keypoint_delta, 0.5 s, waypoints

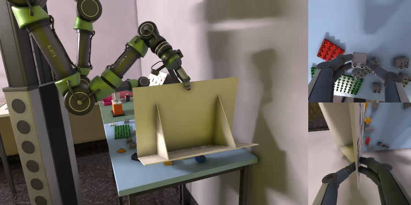R 112 155 793, 47 87 15, -31 0 95, 0, tips 0 -11 144, 12 6 146, -12 3 144. L -69 442 1172, -7 100 -2, 38 1 -93, 25, tips 0 20 144, 12 -23 146, -12 -23 147. Base. Camera 492, -2 26 97, 100 6 0

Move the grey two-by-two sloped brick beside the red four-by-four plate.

R500500500500499501500499501t500511496i500493497m500492496 L501526505484498509489498481t500478491i500521492m500522492 B501500500
